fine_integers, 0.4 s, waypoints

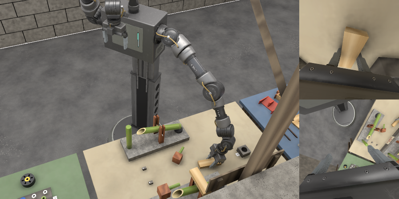R 314 43 654, 0 0 -100, 0 100 0, 110. L 338 696 18, 23 -27 -94, 76 65 0, 45. Base. Camera 1353 770 1551, -62 -31 -72, -47 88 3
31396,4267,65415,-13,-31410,2,11000,33829,69595,1761,11792,25507,-2135,4521,0,0,0

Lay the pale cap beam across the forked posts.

31409,4268,65412,-7,-31410,-3,11000,32950,67091,8324,13202,24984,-2399,3235,1,2,1
